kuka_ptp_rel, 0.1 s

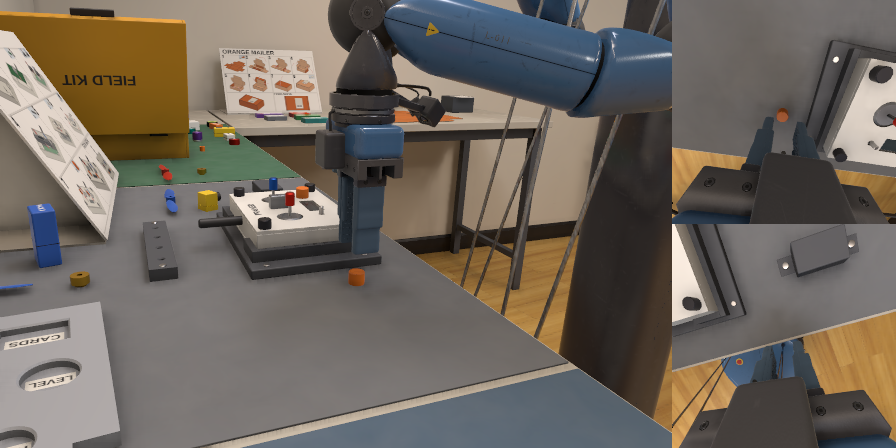R joints 1 -32 128 0 -81 -1, 293 -216 58, 25 0 -97, 0 -100 0, 25. L joints -19 -7 110 0 -103 24, 373 118 54, 0 0 -100, 9 -100 0, 28. Torso joints 765. Base. Camera 543 634 238, -26 -92 -30, -96 26 3

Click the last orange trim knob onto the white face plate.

R: PTP_REL {A1 -0.09, A2 -0.03, A3 0.02, A4 -0.04, A5 0.01, A6 0.09}
L: PTP_REL {A1 0.14, A2 -0.12, A3 -0.56, A4 0.01, A5 0.69, A6 -0.14}
